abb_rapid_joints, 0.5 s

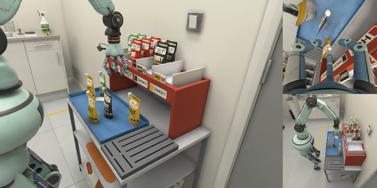R joints -2 27 110 -1 37 3, 460 17 265, 1 -1 -100, 100 1 1, 52, tips 0 -34 146, 29 17 147, -29 17 146. Torso joints 306. Base. Camera 57 -773 571, 52 73 -44, 82 -58 2
MoveAbsJ [-2.4,27.0,110.3,-1.3,36.6,3.1], vmax, fine, tool0;
g_MoveTo 51.7;
Set_thumb [0.0,-33.7,146.5];
Set_index [29.2,17.2,146.7];
Set_middle [-29.4,16.9,146.3];
Set_torso [306.0];
Set_base [0.0,0.0,0.0];

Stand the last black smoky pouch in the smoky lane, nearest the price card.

MoveAbsJ [-4.8,32.3,118.1,-1.8,24.0,6.6], vmax, fine, tool0;
g_MoveTo 51.4;
Set_thumb [0.0,-33.6,146.5];
Set_index [29.1,17.2,146.8];
Set_middle [-29.2,16.7,146.3];
Set_base [0.1,0.1,0.0];
